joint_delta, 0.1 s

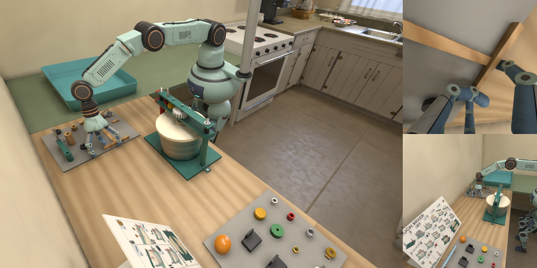R joints -1 74 43 20 59 -100, 673 85 12, 0 30 -96, 0 96 30, 81, tips 0 25 110, 54 26 147, -53 30 147. Torso joints 306. Base. Camera 828 818 661, -55 -53 -64, -74 67 7

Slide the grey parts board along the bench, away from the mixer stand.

R497474523495500507499t500500500i500506499m500501499 B500500500
